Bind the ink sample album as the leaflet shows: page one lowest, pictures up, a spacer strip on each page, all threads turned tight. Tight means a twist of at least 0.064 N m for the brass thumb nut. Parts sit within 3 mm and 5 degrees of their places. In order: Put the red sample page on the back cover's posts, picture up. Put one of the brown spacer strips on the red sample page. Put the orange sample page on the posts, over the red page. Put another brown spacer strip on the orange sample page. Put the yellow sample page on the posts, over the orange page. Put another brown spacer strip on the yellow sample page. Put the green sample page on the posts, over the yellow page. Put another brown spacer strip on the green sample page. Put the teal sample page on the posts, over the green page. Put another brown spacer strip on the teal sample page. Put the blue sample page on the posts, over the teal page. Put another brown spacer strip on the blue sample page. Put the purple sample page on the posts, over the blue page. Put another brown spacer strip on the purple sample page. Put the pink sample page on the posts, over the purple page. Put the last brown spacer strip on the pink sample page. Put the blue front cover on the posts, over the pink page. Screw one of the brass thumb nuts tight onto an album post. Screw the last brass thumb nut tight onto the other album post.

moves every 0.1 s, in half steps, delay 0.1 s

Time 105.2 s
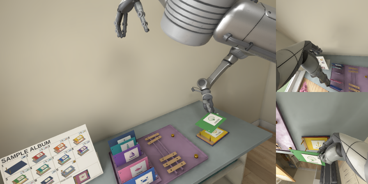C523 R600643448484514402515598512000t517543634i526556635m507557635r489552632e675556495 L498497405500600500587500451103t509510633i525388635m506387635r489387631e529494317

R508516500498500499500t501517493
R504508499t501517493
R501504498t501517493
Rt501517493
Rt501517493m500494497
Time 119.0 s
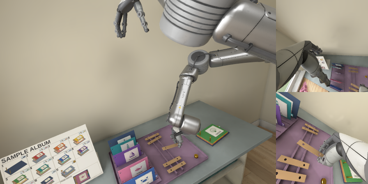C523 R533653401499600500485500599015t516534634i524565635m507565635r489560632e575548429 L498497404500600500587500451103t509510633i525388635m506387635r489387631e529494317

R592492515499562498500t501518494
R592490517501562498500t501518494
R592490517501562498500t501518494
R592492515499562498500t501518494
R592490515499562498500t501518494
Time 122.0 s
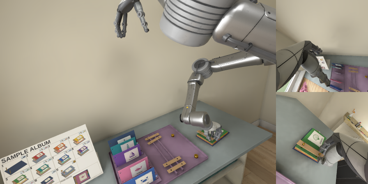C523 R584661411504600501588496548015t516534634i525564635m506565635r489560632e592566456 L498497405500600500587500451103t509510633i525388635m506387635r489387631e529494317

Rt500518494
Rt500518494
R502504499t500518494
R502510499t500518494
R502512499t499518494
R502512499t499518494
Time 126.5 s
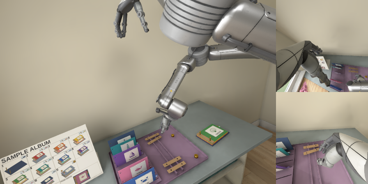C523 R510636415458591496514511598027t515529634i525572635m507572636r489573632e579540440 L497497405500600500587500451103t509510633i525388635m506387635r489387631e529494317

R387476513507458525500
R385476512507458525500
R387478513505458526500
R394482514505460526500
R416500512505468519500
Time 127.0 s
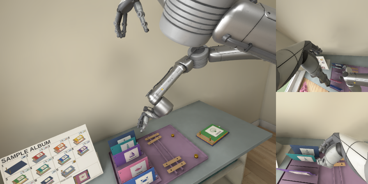C523 R478629417445581482475505597027t515529634i525572635m507572636r489573632e577541437 L497497405500600500587500451103t509510633i525388635m506387635r489387631e529494317

R442518508504476515500
R470524504
R492526502500496506500
hold
R504506501
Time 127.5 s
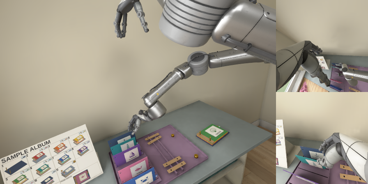C523 R467634418441577475461500592027t515529634i525572635m507572636r489573632e576550433 L497497405500600500587500451103t509510633i525388635m506387635r489387631e529494317

hold
hold
R504498499
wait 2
R506496498
hold
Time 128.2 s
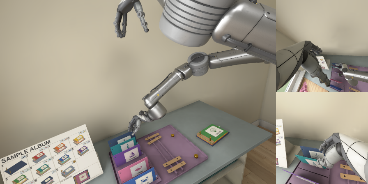C523 R467634418441577475461500592027t515529634i525572635m507572636r489573632e576551433 L497497405500600500587500451103t509510633i525388635m506387635r489387631e529494317

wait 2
R504500501t500503501i500496500m500496500r500496500
R504502499t501504501i500495500m500494500r500494500
R505512496504500501500t501505500i500495500r500494500
R507522496509498504500i500498499m500499499
R507532496510498505500t501509498i499495499m500497499
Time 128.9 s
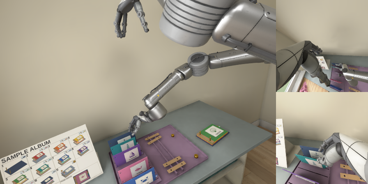C523 R467636418441577476461499592018t516533635i525567635m507567636r489568632e576552432 L497497405500600500587500451103t509510633i525388635m506387635r489387631e529494317

R507536496507500504500t500499500i500501500m500499500
R508536498t500505499i499498500m500498500
R506528498502500501500t500498501i500501501m500501501
R504522499m500501500
R504514501
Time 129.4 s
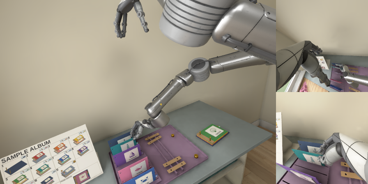C523 R468645417439576480460493592011t517538634i524565635m507565635r489566632e575558428 L497497405500600500587500451103t509510633i525388635m506387635r489387631e529494317

hold
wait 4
R502498501
hold
hold
R504496501t500502500i500497500m500499501r500498500
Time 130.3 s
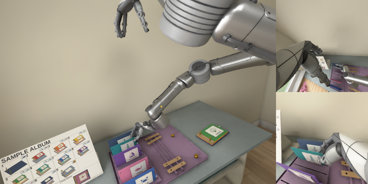C523 R468647417439576480461492592013t516536634i525566636m507566635r489566632e575560427 L498497405500600500587500451103t509510633i525388635m506387635r489387631e529494317

Rt501505500i500494500m500496500r500494500
Rt501505500i500494500m500495500
Rt501505500i500493500m500494500r500494500
Rt501504500i500494499m500495500r500494500
Rt501504500i500496499m500495500
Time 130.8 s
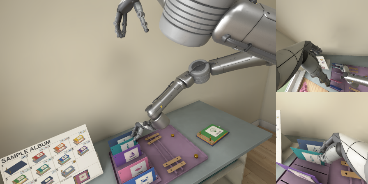C523 R468647417439576480460492592001t517542635i525558636m507560636r489559632e575560427 L497497405500600500587500451103t509510633i525388635m506387635r489387631e529494317

Rt500504498i499496498m500499499r500495499
Rt501511495i498492497m500498498r500496500
Rt502518492i498489495m499496497r500497500
Rt502519492i498488495
Rt502518493
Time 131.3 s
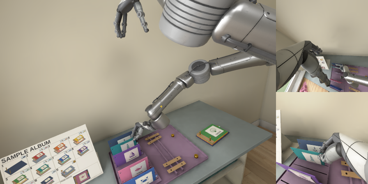C523 R468647417439576480461492592000t517544633i526556635m506558635r489552632e575560427 L497497405500600500587500451103t509510633i525388635m506387635r489387631e529494317

Rt501518493
Rt501518493
Rt501518493
Rt501518493
Rt501518493
Rt501518493i496488495
R504492501t501518493
R504484501t501517493
R504464499t501517493i498487495
R504442499t501517493e496458509
R504414501t501517493
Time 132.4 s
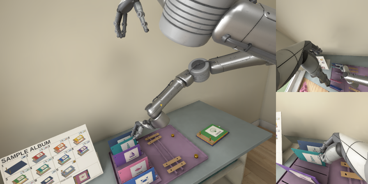C523 R468644417438576480461492592000t517544634i524557636m506558635r489552631e575557428 L497497405500600500587500451103t509510633i525388635m506387635r489387631e529494317

R504396501t501517493m500495498
R509386502498500499500t501517493
R520388505495500495500t500517493
R543398511487500491500t500517493
R567414516480502487500t500517493
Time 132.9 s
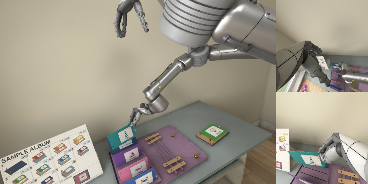C523 R469618418439577479461494592000t518544633i525556636m506558635r489552631e577536436 L497497405500600500587500451103t509510633i525388635m506387635r489387631e529494317

R590428522472502483500t500517493
R603442525467500480500t500517493
R612464526465500479500t500517493
R613486526465500479500t500517493
R614514528464502477500t500517493
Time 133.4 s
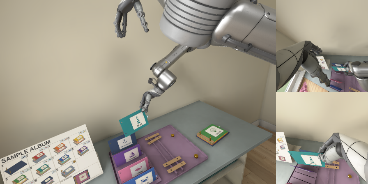C523 R492601423450578462464521591000t518544633i525556636m506558635r489552631e594519458 L498497405500600500587500451103t509510633i525388635m506387635r489387631e529494317

R616534527464502477500t500517493e580522577
R615544525464500477500t500517493
R615546525464500477500t500517493
R618548527464502477500t500517493
R618550527462502477500t500517493
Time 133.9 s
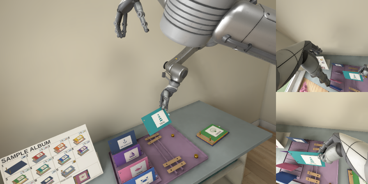C523 R523609430463571440474554580000t518544633i525556636m506558635r489552631e616523479 L498497405500600500587500451103t509510633i525388635m506387635r489387631e529494317

R618550527462500477500t499517493
R617550525464500477500t499517493
R617550523464502477500t499517493
R615550525462502477500t499517493
R617550525463502479500t499517493e593550519
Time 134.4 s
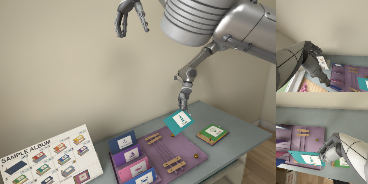C523 R554621437475555421490580559000t517544633i525556636m506558635r489552631e642537492 L498497405500600500587500451103t509510633i525388635m506387635r489387631e529494317

R617550525465502479500t499517493e587546513
R612548522465502479500t499517493e577548507
R604546520467502480500t499517493e565544502
R592540517472502483500t499517494e554534499
R581538514475502486500t499517494e543528498
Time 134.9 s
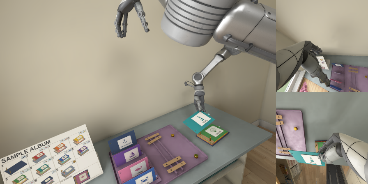C523 R583633443482532407509595531000t517544633i525556636m506558635r489552631e665548496 L498497405500600500587500451103t509510633i525388635m506387635r489387631e529494317

R568536512480500487500t499517493
R557530509482500488500t499517493
R543528506487500491500t499517493
R532528503490500495500t499517493
R519522501t498517493
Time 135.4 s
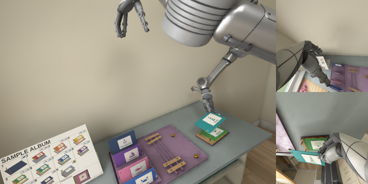C523 R600642447483517403520597514000t517544634i525556636m506558635r489552631e674554495 L498497405500600500587500451103t509510633i525388635m506387635r489387631e529495317

R510518499498500499500t498517493
R504510499t498517493
R503504497t498517493
R501500496t498517493
Rt498517493m500494497
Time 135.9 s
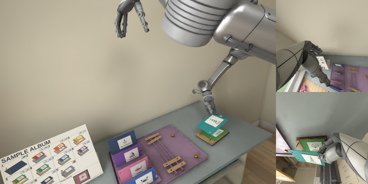C523 R603647448483514402521597511000t517544634i525556636m506558635r489552631e674558495 L498497405500600500587500451103t509510633i525388635m506387635r489387631e529495317

Rt498517493
Rt498517493
Rt498517493
Rt498517493
R499498498t498517493
R499498496t498517493
Rt498517493
Rt498517493
Rt498517493
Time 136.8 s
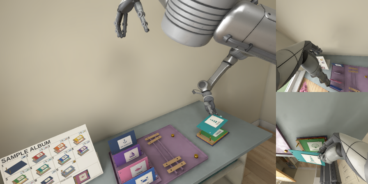C523 R603647447483515402521597511000t517544634i525556636m507558635r489552631e674558495 L498497405500600500587500451103t509510633i525388635m506387635r489387631e529495317

Rt498517493
R501502498501500498500t498517493
R501510498503502495500t498517493
R501516498503502495500t497517493
R503520497503500495500t497517493
R503520497501500496500t497517493
R501516498t497517493
